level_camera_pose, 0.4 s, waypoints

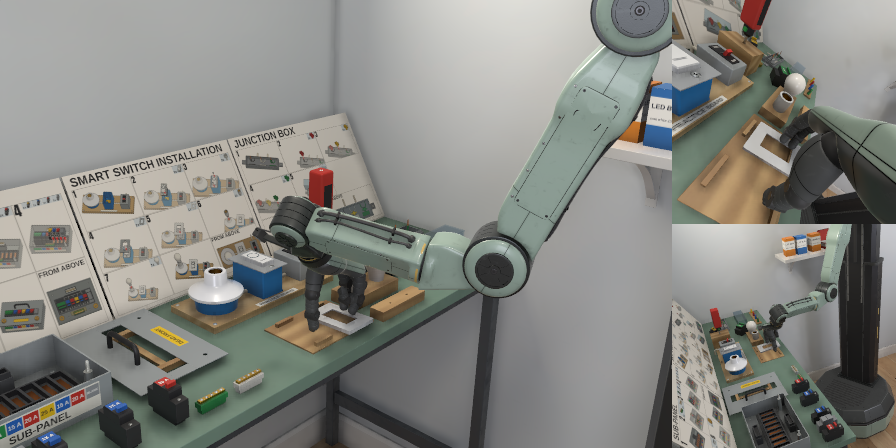R 5 678 1314, -1 100 3, 67 -1 75, 79, tips 19 7 149, 31 105 150, 9 106 150, -13 48 80. Base. Camera 1518, 1 35 94, 100 -2 0
R501670578499600503567499575079t500500500i500500500m500500500r500500500 B500500500

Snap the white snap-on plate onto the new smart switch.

R511669581499600503567499575079
